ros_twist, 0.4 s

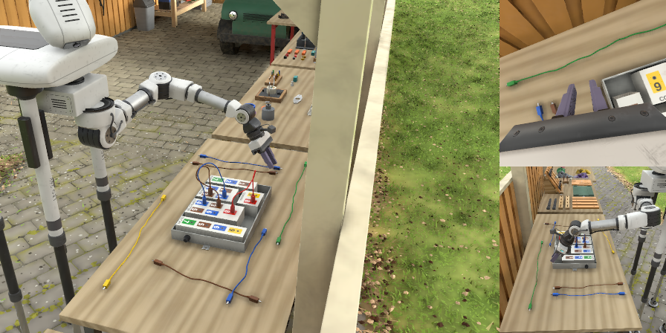R 786 325 116, 53 -6 -85, -11 -99 0, 26. Base. Camera 1152 -1315 1026, -24 84 -48, 96 28 2

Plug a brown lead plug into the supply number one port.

twist: {linear: {x: -0.075, y: 0.204, z: -0.052}, angular: {x: -0.03, y: -0.60, z: 0.28}}
gripper: {position: 0.026}
cmd_vel: {linear: {x: 0.000, y: 0.000}, angular: {z: 0.000}}
